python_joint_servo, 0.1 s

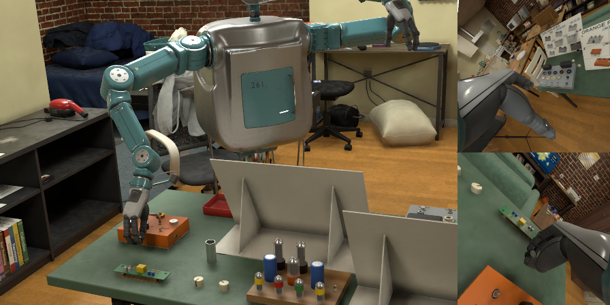R joints 70 74 -107 83 -144 40 -84, 434 -579 59, 0 0 -100, 68 -74 0, 13, tips 15 34 124, 23 61 125, 6 62 125. L joints 95 66 -47 119 82 -105 47, 415 315 493, 0 0 -100, -100 0 0, 96, tips 15 12 123, 21 -106 124, 4 -106 125. Torso joints 388. Base. Camera 1996 -953 807, -88 37 -31, 41 91 -6
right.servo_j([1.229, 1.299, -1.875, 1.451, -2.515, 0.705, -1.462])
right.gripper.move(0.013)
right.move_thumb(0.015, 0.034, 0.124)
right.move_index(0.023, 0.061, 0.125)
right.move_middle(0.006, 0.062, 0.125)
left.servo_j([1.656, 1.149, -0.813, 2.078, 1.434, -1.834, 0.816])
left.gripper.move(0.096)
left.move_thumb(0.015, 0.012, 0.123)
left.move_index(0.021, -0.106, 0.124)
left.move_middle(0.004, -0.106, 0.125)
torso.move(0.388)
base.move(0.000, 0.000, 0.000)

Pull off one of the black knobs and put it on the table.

right.servo_j([1.203, 1.229, -1.943, 1.366, -2.574, 0.641, -1.351])
right.gripper.move(0.000)
right.move_thumb(0.017, 0.054, 0.116)
right.move_index(0.022, 0.053, 0.122)
right.move_middle(0.006, 0.051, 0.120)
left.servo_j([1.660, 1.147, -0.812, 2.076, 1.436, -1.838, 0.816])
torso.move(0.386)
